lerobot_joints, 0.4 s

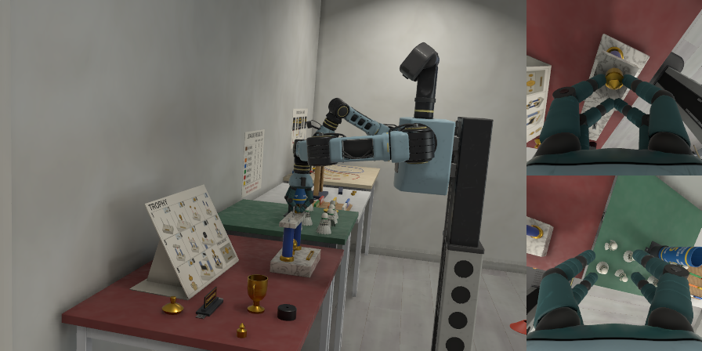R joints 49 77 -28 126 73 -98 107, 455 -345 364, 41 -11 -91, 33 -91 25, 48, tips 19 -32 131, 19 32 131, -19 33 131, -19 -33 131. L joints 82 2 -92 76 -98 86 -83, 453 -70 195, 0 0 -100, -92 -39 0, 18, tips 18 17 131, 19 -17 131, -19 -6 127, -19 6 127. Torso joints 731. Base. Camera 120 1843 587, 24 -96 -14, -97 -25 6
{"right_j1.pos": 48.8, "right_j2.pos": 76.6, "right_j3.pos": -28.4, "right_j4.pos": 125.7, "right_j5.pos": 73.5, "right_j6.pos": -98.4, "right_j7.pos": 106.9, "right_grip.pos": 43, "right_thumb_x.pos": 18.6, "right_thumb_y.pos": -32.4, "right_thumb_z.pos": 130.9, "right_index_x.pos": 18.6, "right_index_y.pos": 32.2, "right_index_z.pos": 130.9, "right_middle_x.pos": -18.6, "right_middle_y.pos": 33.3, "right_middle_z.pos": 131.4, "right_ring_x.pos": -18.6, "right_ring_y.pos": -33.1, "right_ring_z.pos": 131.3, "left_j1.pos": 81.9, "left_j2.pos": 1.6, "left_j3.pos": -91.7, "left_j4.pos": 75.8, "left_j5.pos": -97.6, "left_j6.pos": 86.3, "left_j7.pos": -82.6, "left_grip.pos": 16, "left_thumb_x.pos": 18.5, "left_thumb_y.pos": 17.0, "left_thumb_z.pos": 130.8, "left_index_x.pos": 18.6, "left_index_y.pos": -17.3, "left_index_z.pos": 131.3, "left_middle_x.pos": -18.6, "left_middle_y.pos": -5.7, "left_middle_z.pos": 126.8, "left_ring_x.pos": -18.6, "left_ring_y.pos": 5.7, "left_ring_z.pos": 126.8, "t1.pos": 731.0, "forward.pos": 0.0, "left.pos": 0.0, "turn_left.pos": 0.0}

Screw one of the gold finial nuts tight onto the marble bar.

{"right_j1.pos": 48.8, "right_j2.pos": 76.7, "right_j3.pos": -28.4, "right_j4.pos": 125.7, "right_j5.pos": 73.6, "right_j6.pos": -98.4, "right_j7.pos": 106.9, "right_grip.pos": 44, "right_thumb_x.pos": 18.6, "right_thumb_y.pos": -32.6, "right_thumb_z.pos": 130.9, "right_index_x.pos": 18.6, "right_index_y.pos": 32.5, "right_index_z.pos": 130.9, "right_middle_x.pos": -18.6, "right_middle_y.pos": 33.0, "right_middle_z.pos": 131.3, "right_ring_x.pos": -18.6, "right_ring_y.pos": -32.8, "right_ring_z.pos": 131.2, "left_j1.pos": 83.4, "left_j2.pos": -0.4, "left_j3.pos": -93.2, "left_j4.pos": 70.1, "left_j5.pos": -95.5, "left_j6.pos": 84.9, "left_j7.pos": -144.1, "left_grip.pos": 3, "left_thumb_x.pos": 18.4, "left_thumb_y.pos": 1.2, "left_thumb_z.pos": 124.8, "left_index_x.pos": 18.6, "left_index_y.pos": 6.7, "left_index_z.pos": 120.3, "left_middle_x.pos": -18.6, "left_middle_y.pos": 3.3, "left_middle_z.pos": 121.9, "left_ring_x.pos": -18.6, "left_ring_y.pos": -3.4, "left_ring_z.pos": 121.9, "t1.pos": 731.1, "forward.pos": 0.1, "left.pos": 0.1, "turn_left.pos": 0.0}
